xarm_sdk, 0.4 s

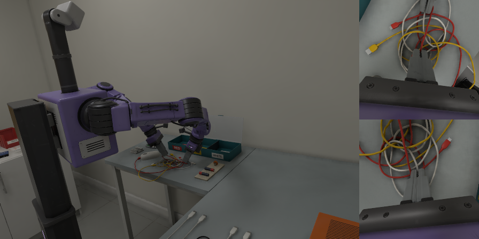R 517 -74 25, -25 44 -86, 87 49 0, 2. L 450 14 63, 29 -29 -91, -81 -58 -7, 2. Base. Camera -226 -1012 573, 59 76 -26, 76 -64 -12
right.set_servo_cartesian([516.5, -74.5, 24.8, -179.8, -30.2, 119.5])
right.set_gripper_position(19)
left.set_servo_cartesian([449.6, 13.7, 62.7, -175.5, -23.6, -55.9])
left.set_gripper_position(19)
base.move(0.0, 0.0, 0.0)

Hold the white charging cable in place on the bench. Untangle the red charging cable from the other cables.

right.set_servo_cartesian([517.7, -76.3, 24.0, -179.9, -29.7, 119.6])
right.set_gripper_position(2)
left.set_servo_cartesian([433.8, 3.2, 54.0, -175.6, -23.3, -55.9])
left.set_gripper_position(0)
base.move(0.1, 0.0, 0.0)
